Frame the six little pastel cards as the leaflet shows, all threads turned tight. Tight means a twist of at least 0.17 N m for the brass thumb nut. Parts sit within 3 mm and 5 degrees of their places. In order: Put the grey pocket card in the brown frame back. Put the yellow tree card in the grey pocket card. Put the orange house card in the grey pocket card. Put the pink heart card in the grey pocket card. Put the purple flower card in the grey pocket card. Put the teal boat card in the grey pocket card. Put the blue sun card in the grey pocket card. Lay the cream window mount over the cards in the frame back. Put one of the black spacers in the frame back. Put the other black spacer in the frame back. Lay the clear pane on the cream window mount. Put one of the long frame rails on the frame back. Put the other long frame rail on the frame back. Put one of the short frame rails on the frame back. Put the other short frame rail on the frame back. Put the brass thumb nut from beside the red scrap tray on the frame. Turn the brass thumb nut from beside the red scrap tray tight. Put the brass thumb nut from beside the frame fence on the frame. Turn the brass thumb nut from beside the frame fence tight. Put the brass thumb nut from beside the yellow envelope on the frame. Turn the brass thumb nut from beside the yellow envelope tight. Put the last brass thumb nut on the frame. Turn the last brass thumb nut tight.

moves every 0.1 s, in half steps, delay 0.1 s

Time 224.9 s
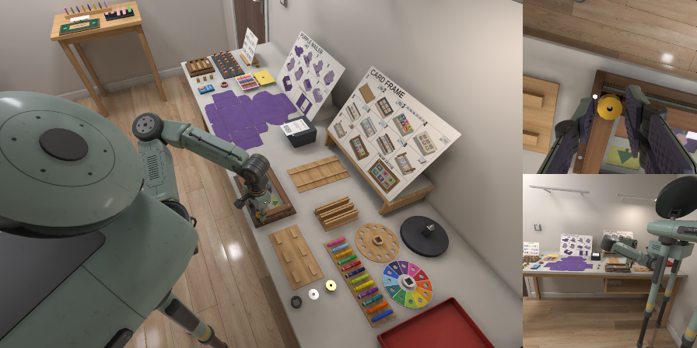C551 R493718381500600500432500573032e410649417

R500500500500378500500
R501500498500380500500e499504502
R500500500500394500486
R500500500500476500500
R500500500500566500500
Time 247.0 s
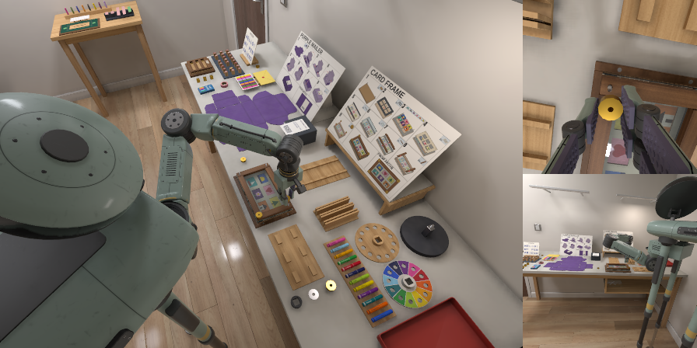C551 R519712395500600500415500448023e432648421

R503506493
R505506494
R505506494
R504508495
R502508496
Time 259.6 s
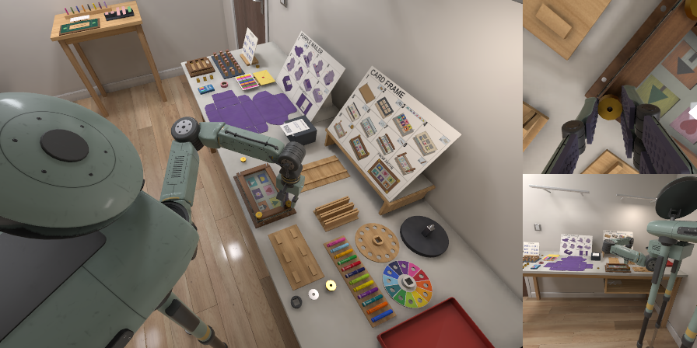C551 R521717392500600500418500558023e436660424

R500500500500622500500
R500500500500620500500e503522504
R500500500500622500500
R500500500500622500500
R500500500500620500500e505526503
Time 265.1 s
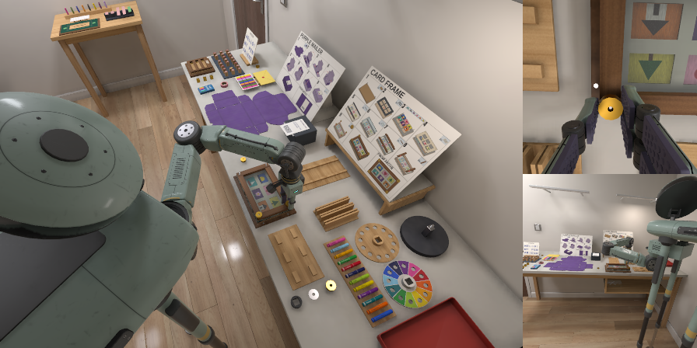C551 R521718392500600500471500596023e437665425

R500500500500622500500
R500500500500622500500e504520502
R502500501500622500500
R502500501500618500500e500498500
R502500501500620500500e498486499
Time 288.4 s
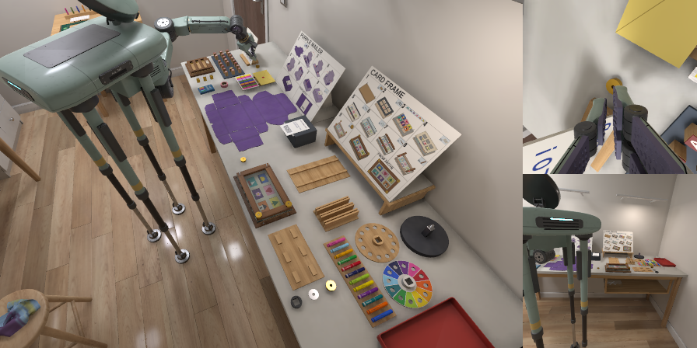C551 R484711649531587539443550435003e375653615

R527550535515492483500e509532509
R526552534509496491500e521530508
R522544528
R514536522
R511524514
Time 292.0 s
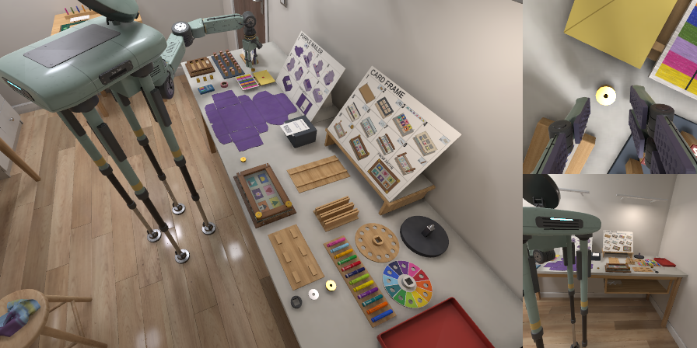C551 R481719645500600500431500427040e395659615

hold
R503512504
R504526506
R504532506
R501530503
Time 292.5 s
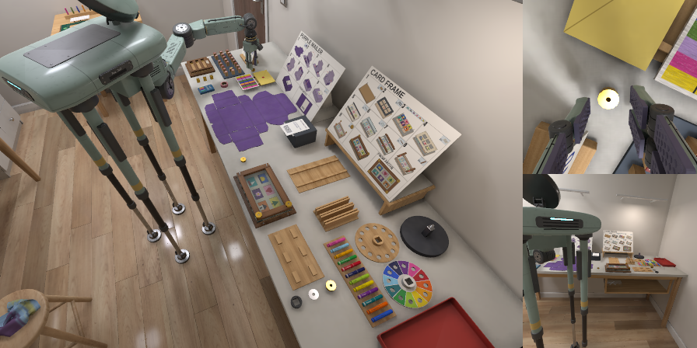C551 R481722646500600500432500427040e396661615

R500524500
R500520500
R500512500
hold
hold
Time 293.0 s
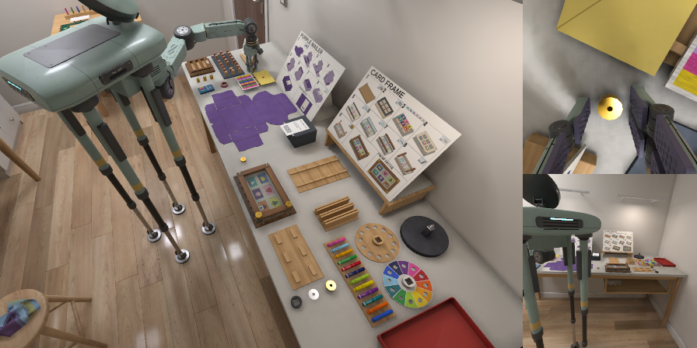C551 R481727646500600500432500427040e396664616

R500500500500500500477
hold
hold
hold
hold
hold
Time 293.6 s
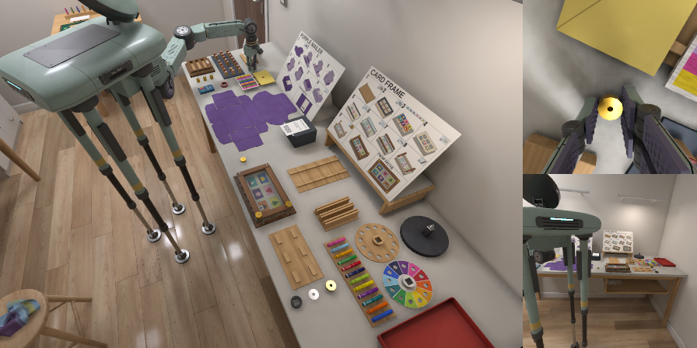C551 R481727646500600500432500427024e396664616

hold
R500498500500500500493
R500498500500500500504
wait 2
R500482500
R500462500e500478496
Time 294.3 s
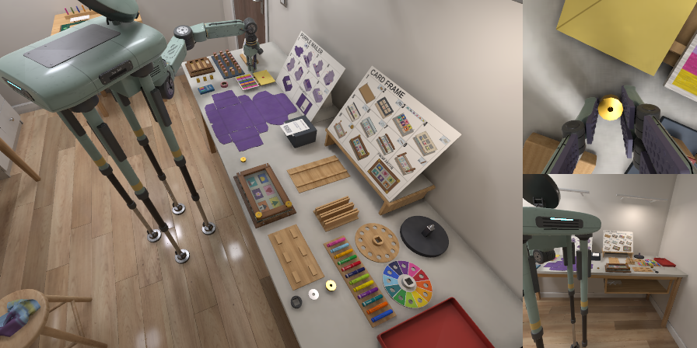C551 R481727646500600500432500427023e396664616

R500438500e503464493
R501430498e504464491
R502444492e502472492
R502468481500502500500
R504486460500506500500
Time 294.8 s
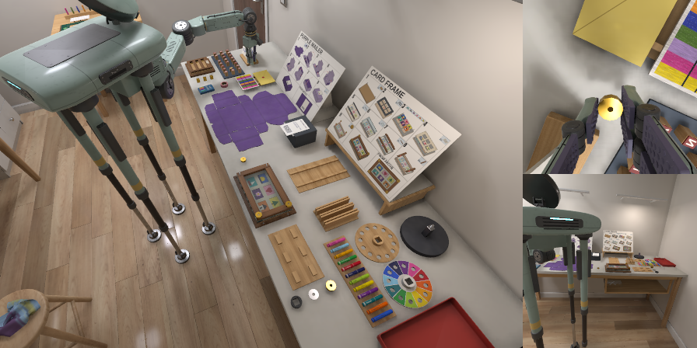C551 R481713646500600500432500427023e397657614

R505494438500510500500
R507498415500514500500
R511498399499516502500e495486497
R512498392497518501500e500484496
R511498388497518501500e504486495
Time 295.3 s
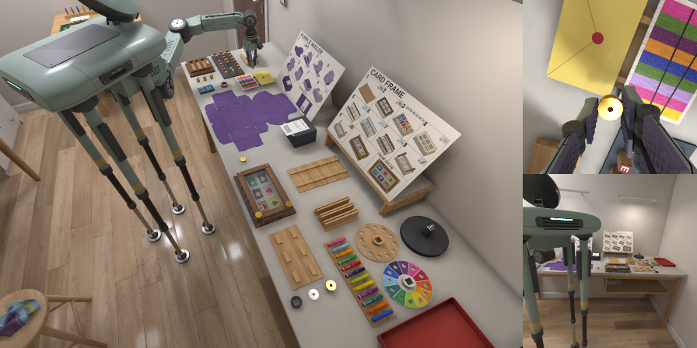C551 R483711628500600501425500434023e394654614

R511498390498518499500e509490495
R512498391498518499500e516490494
R512500392499518502500e521492492
R511500390499518502500e529490490
R510498392498516499500
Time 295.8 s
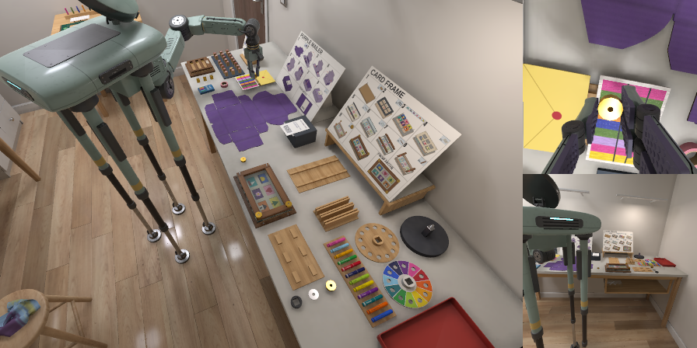C551 R486711598500600501415500448023e397650612

R511496388498518499500
R512498391498518499500
R512500391500518500500e550490479
R511498390500518500500e554486475
R510498392499516502500e555490473
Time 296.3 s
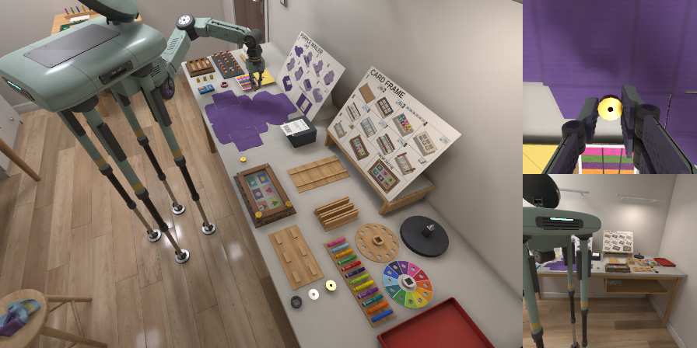C551 R489711569500600501407500462023e408648608

R512498391497516501500e561494469
R512500391498518499500e563496466
R512498392498518499500e564494460
R511498388498518499500
R511498388500518500500
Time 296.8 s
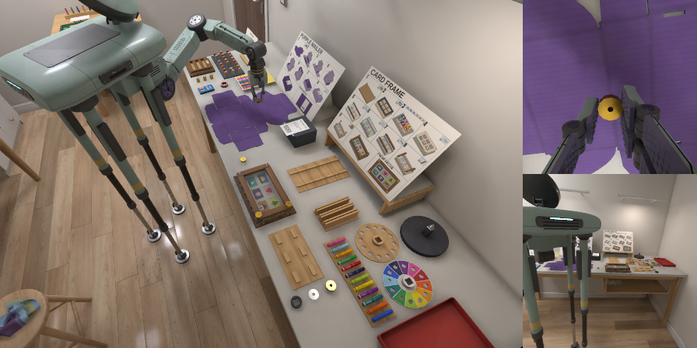C551 R492710540500600500403500477023e424646599

R510498392500518500500
R510498392498518499500
R511498390498518499500e562500434
R512500391498516499500e560496426
R511498388498516499500e558498421
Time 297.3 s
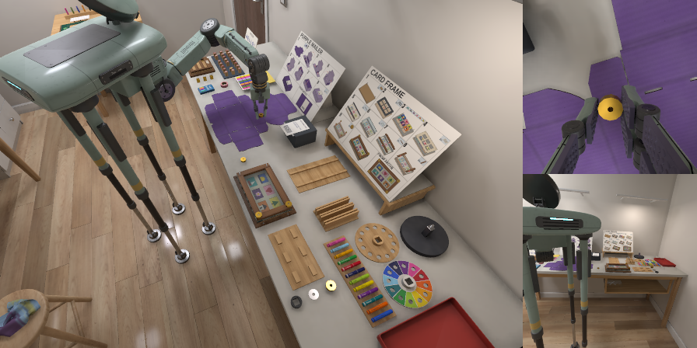C551 R495710511499600500400499494023e442646584

R511498390498518499500e554502419
R511498394500518500500
R512498391498518499500
R511498388499518497500
R510500392499518497500
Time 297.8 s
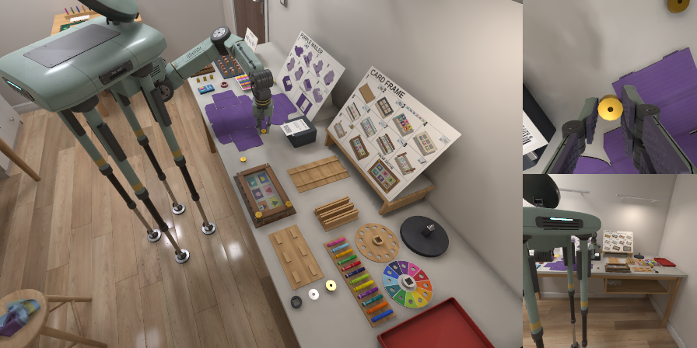C551 R498709481499600500400499510023e456647561

R510498392500516500500e529508403
R512498397500516500500e522506404
R511498408499516497500e515508414
R507500430498512499500e509510435
R504500455498508499500
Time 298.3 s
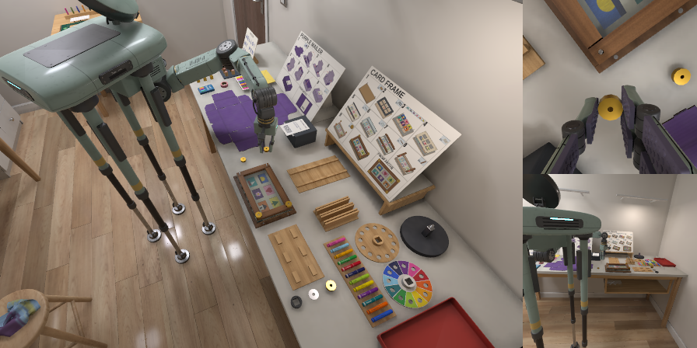C551 R501709453499600501403499525023e464650536

R503498479
hold
hold
hold
R500502500
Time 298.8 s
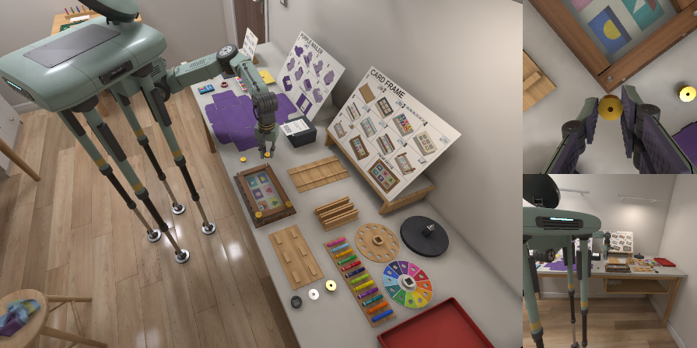C551 R501709447500600500404500528023e464651530

R499506497
R498508495
R497508492
R499506493
R499508493
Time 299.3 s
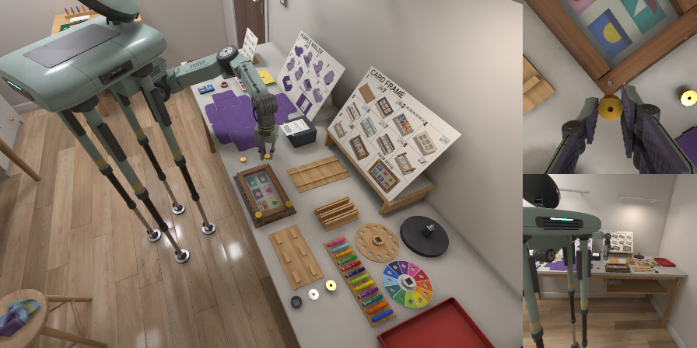C551 R501711446500600500404500528023e465651529

R499508493
R497508492
R496508494
R498508495
R499508493
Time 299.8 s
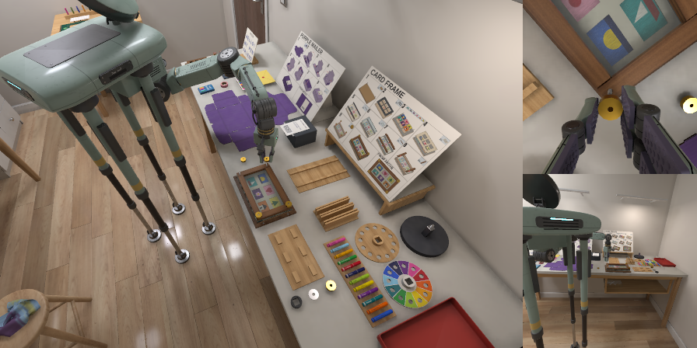C551 R500713444500600500404500528023e465653528

R499506493
R498506495
R500508496
R499510497
R498510499
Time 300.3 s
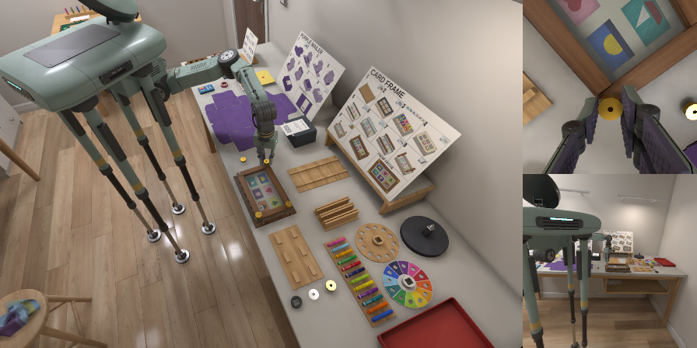C551 R500715443500600500404500528023e465654527

R500510500
R500510500
hold
hold
hold
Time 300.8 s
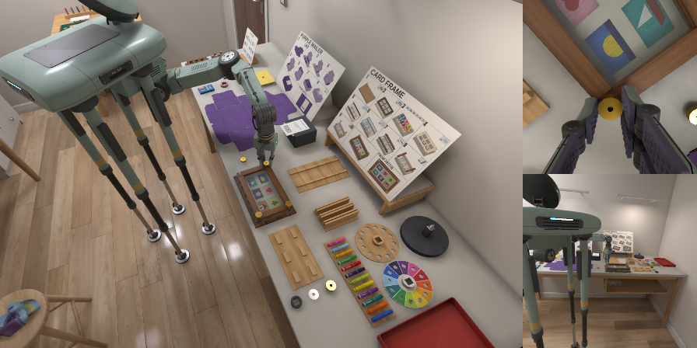C551 R500717443500600500404500528023e466655527

R500500500500550500500e501502498
R500500500500598500500
R500500500500618500500e504514502
R499500502500620500500
R501500503500622500500e504514502
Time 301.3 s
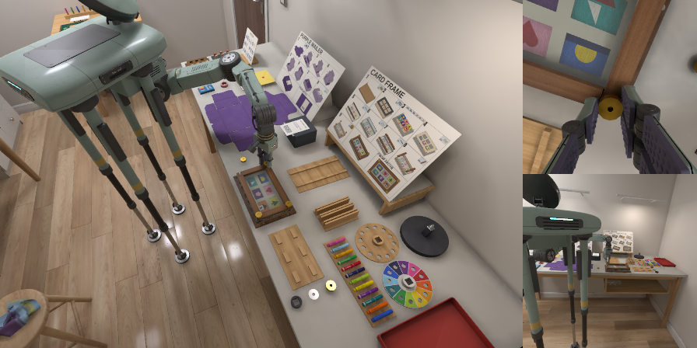C551 R500717443500600500443500582023e466657527

R501500503500620500500
R502500501500620500500e502512501
R502500501500620500500
R502500501500620500500e502512501
R502500501500622500500
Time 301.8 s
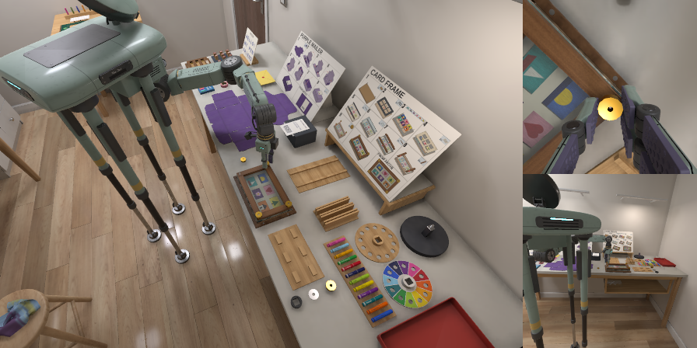C551 R500717443499600500547500588023e467661527

R502500501500622500500e500510504
R502500501498622499500
R502500501498620499500e502506501
R502500501500622500500
R502500501500620500500e501506498
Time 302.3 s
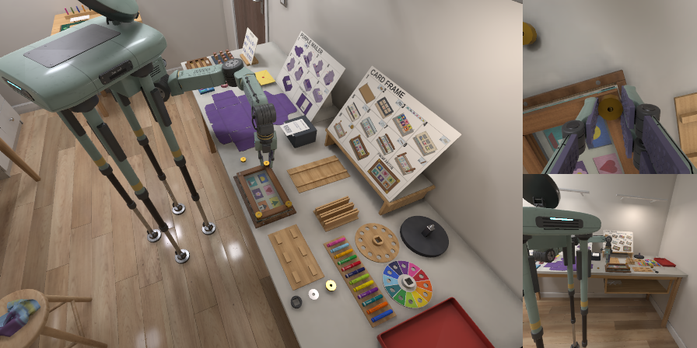C551 R500717443499600500600501497023e468664527

R502500501500620500500
R502500501498622499500e502508501
R502500501498620499500
R503500499498620499500e501508503
R503500499500620500500
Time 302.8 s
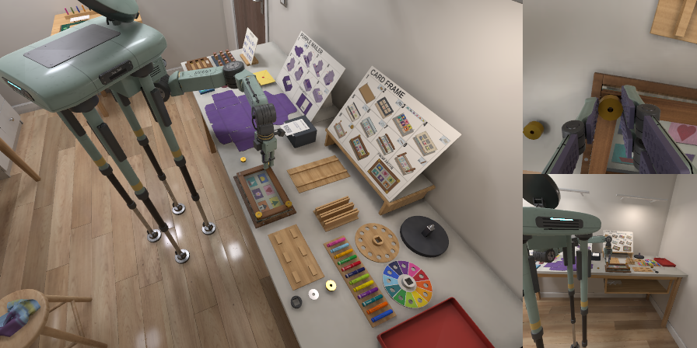C551 R500717443500600500543500410023e468667527

R503500499500622500500e499504502
R500500500498620499500
R500500500498622499500e500502504
R500500500500610500500
R500500500500572500500
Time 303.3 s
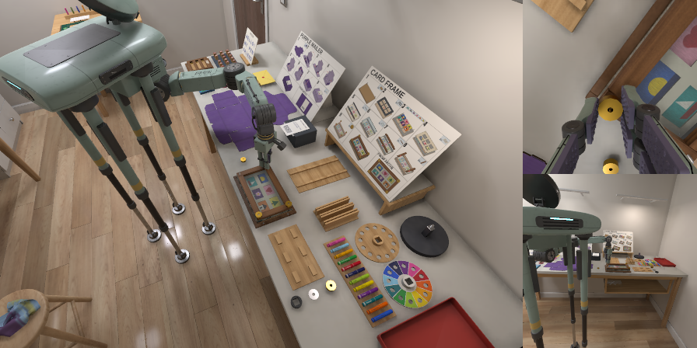C551 R500717443500600500439500421023e468668527

hold
hold
hold
R500500500500452500510e499496502
R500500500500402500500
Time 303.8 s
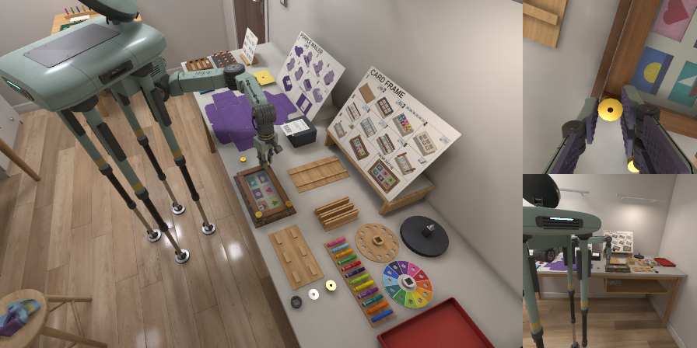C551 R500717443500600500425500433023e469669527

R500500500500382500500e499492502
R500500500500380500500
R500500500500378500500e499486497
R500500500500378500500
R500498500500382500500
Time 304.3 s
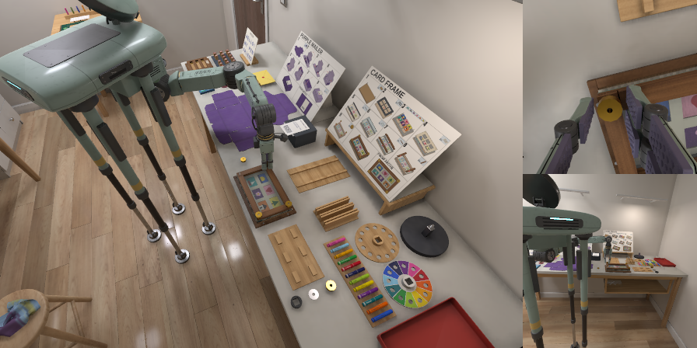C551 R500717443500600500523500403033e468667527

R500500500500382500500e499494502
R500502500500382500500
R500500500500378500500e498486499
R500500500500378500500
R500498500500380500500e497488501
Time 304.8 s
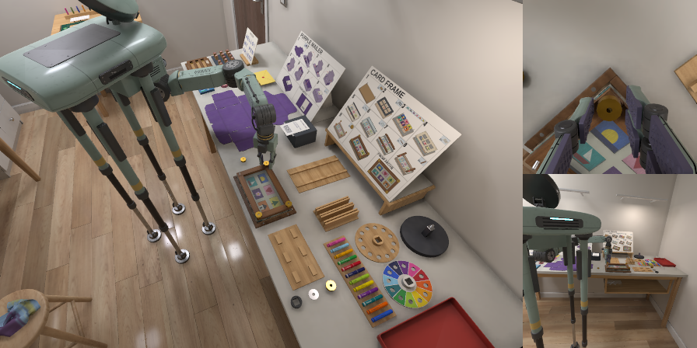C551 R500717443500600500597500475033e468665527

R500500500500380500500
R500500500500382500500e497486501
R500500500500380500500
R500498500500382500500e497488501
R500500500500380500500
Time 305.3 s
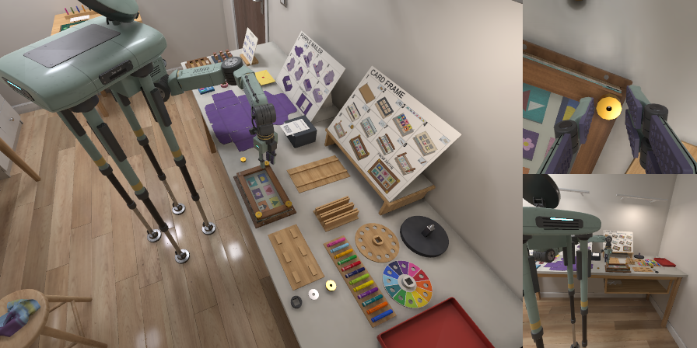C551 R500717443500600500565500576033e468662527

R500500500500382500500e497486501
R500500500500382500500
R500500500500378500500e496482500
R500502500500382500500
R500500500500380500500e496484500
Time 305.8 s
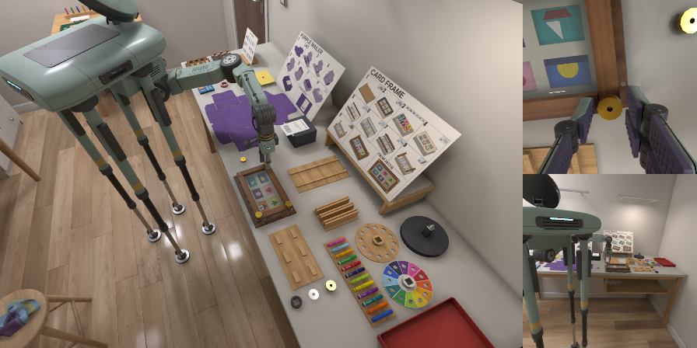C551 R500717443500600500463500593033e467659527

R500498500498380499500
R500498500500394500485e496484500
R500500500500478500500
R500500500500568500500e502506501
R500500500500610500500
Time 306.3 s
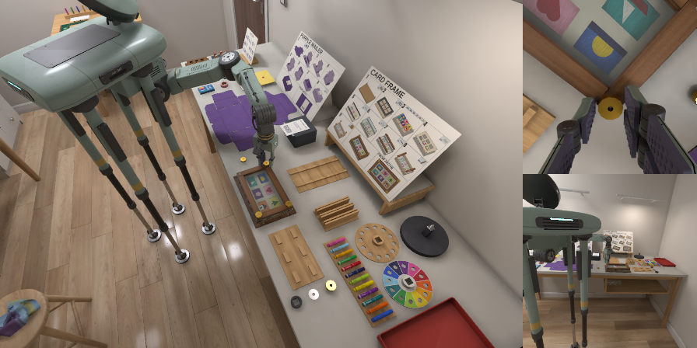C551 R500717443500600500416500554026e466656527

R500500500500622500500e504516502
R500500500500622500500
R501500503500620500494e504514502
R501500503500622500500
R501500503500620500500e503508499
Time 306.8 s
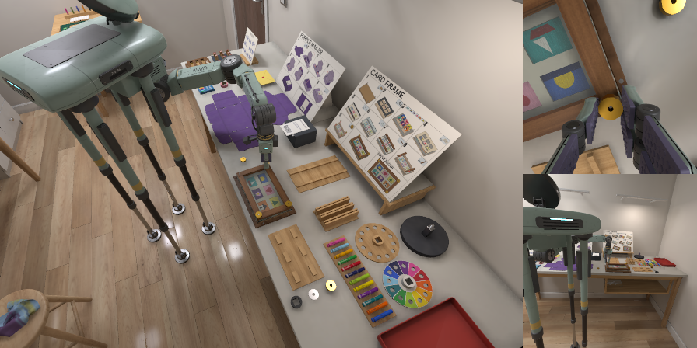C551 R500717443500600500509500600023e467660527

R502500501500622500500
R502500501500620500500e502512501
R502500501500622500500
R502500501500620500500e501510503
R504500502500622500500
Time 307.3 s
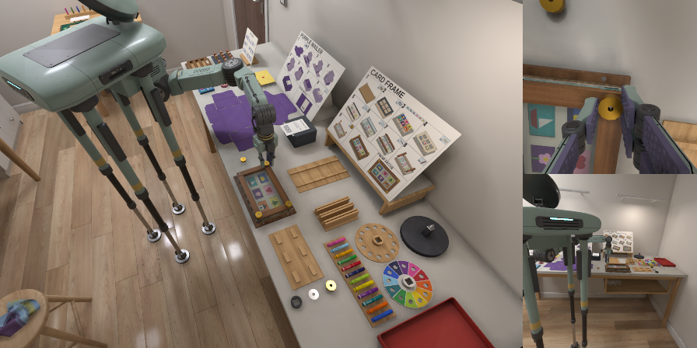C551 R500717443500600500593500536023e468664527

R504500502500620500500e500508504
R504500502498622499500
R504500502498618499500e501506503
R504500502500620500500
R504500500501620498500e500506500
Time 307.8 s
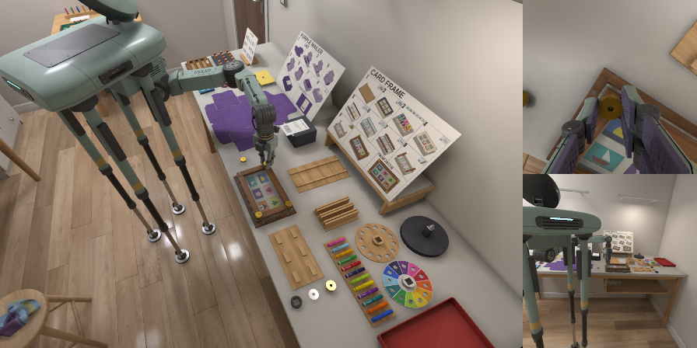C551 R500717443499600500574500433023e468666527

R503500499499620497500
R503500499498624499500e501502498
R503500499500620500500
R503500499500622500500e499506502
R503500499498622499500
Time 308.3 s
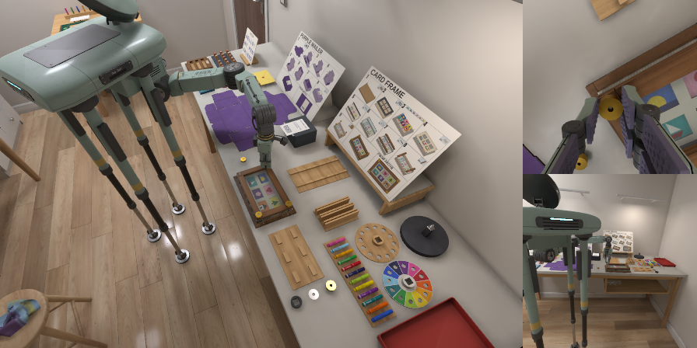C551 R500717443499600500475500403023e468668527

R501500498498614499500e500502504
R500500500500572500500
R500500500500526500500
hold
hold
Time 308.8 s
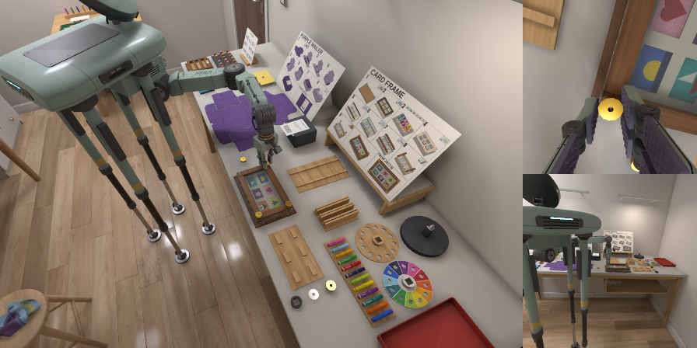C551 R500717443500600500421500439023e469669527

R500500500500452500510
R500500500500402500509e499498502
R500500500500382500500
R500500500500380500500e499488497
R500500500500378500500
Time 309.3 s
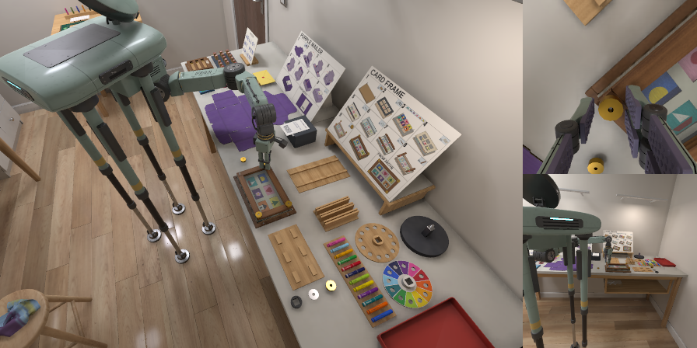C551 R500717443500600500476500403032e468669527

R500500500500380500500
R500500500500378500500e499492502
R500500500500380500500
R500500500500378500500e499486497
R500502500500378500500
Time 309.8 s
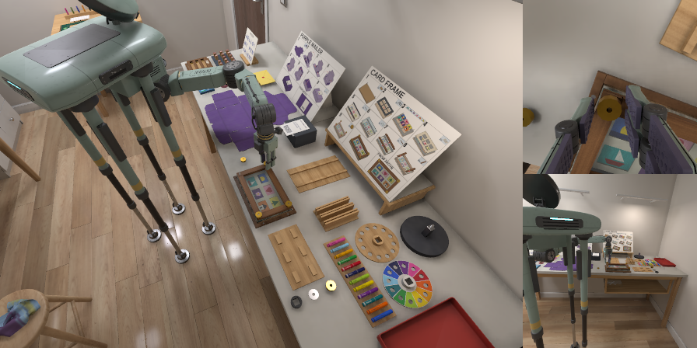C551 R500717443500600500576500435032e468666527

R500500500500380500500
R500498500500378500500e499488497
R500500500500380500500
R500500500500380500500e498488499
R500500500500380500500
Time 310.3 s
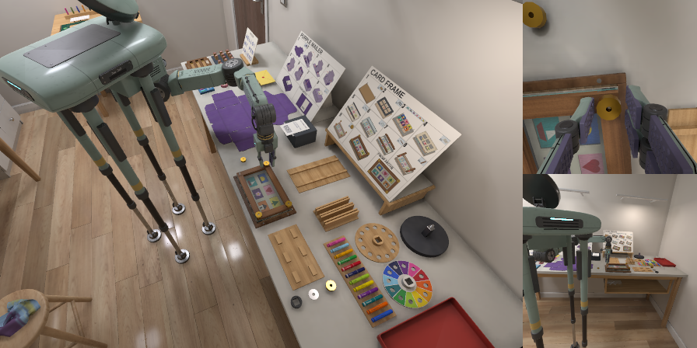C551 R500718443500600500592500539032e468664527

R500498500500382500500e497486501
R500500500500378500500
R500500500500380500500e497486501
R500500500500380500500
R500500500500378500500e496482500
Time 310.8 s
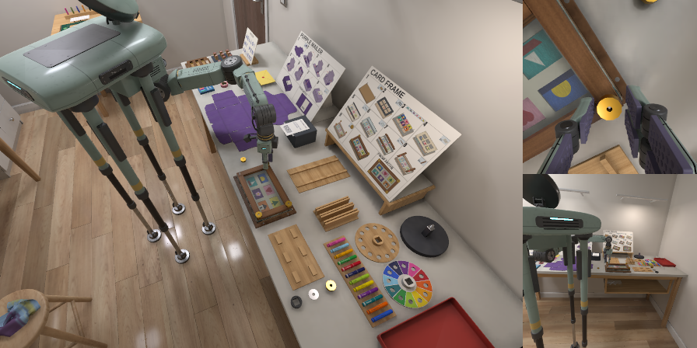C551 R500717443500600500507500600032e467661527

R500500500500380500500
R500500500500380500500e496484500
R500500500500380500500
R500500500500394500486
R500500500500476500500e499496502
